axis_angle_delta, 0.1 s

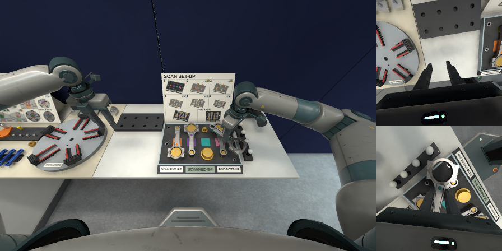R 490 -194 80, 0 0 -100, -69 72 0, 32. L 504 373 154, 0 0 -100, 0 -100 0, 46. Base. Head 0 50. Camera 133 1 602, 64 0 -77, 0 -100 0

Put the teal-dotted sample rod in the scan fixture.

right position: 0.4 4.5 0.2; rotation: 0.00 0.00 -1.00 21.0; gripper: 2.2
left position: 0.0 0.0 0.0
base: 0.0 0.0 0.0
head: -0.2 0.0
